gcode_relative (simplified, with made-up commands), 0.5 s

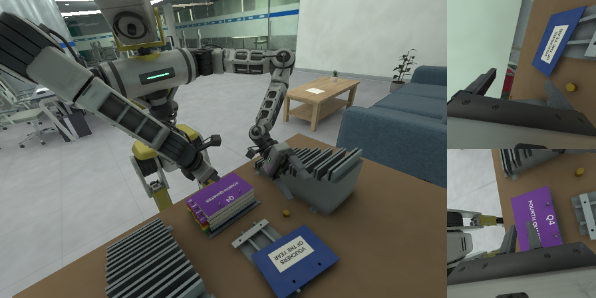R 361 8 142, -17 53 -83, 98 0 -20, 22. L 559 156 136, 91 -23 -35, -37 -4 -93, 101. Base. Camera 795 -216 544, -71 45 -54, 59 80 -11

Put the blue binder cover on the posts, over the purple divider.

T1 G91 G1 X-0.5 Y5.7 Z6.3 A-7.4 B9.1 C-3.6 S22.1
T2 G91 G1 X34.1 Y-7.4 Z-36.7 A5.2 B-3.5 C1.0 S108.1
